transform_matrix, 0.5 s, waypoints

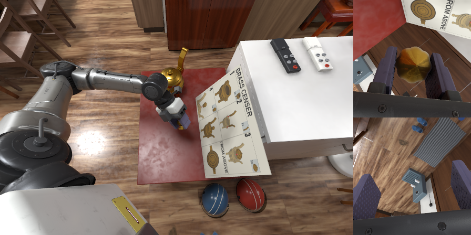R 305 -457 468, 0 0 -100, 0 -100 0, 94. L 356 161 202, -1 -71 -70, 33 -67 67, 39. Base. Head 44 68. Camera 202 40 743, 27 26 -93, 69 -72 0
right matrix: 1.000 0.000 0.000 0.305 0.000 -1.000 0.000 -0.457 0.000 0.000 -1.000 0.468; gripper: 0.094
left matrix: 0.945 0.328 -0.006 0.356 0.227 -0.665 -0.711 0.161 -0.237 0.671 -0.703 0.202; gripper: 0.039
base: 0.000 0.000 0.000
head: 0.760 1.182

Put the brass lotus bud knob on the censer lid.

right matrix: 1.000 0.000 0.000 0.305 0.000 -1.000 -0.001 -0.456 0.000 0.001 -1.000 0.467
left matrix: 0.945 -0.327 -0.002 0.436 -0.238 -0.684 -0.689 0.273 0.224 0.652 -0.725 0.245; gripper: 0.030
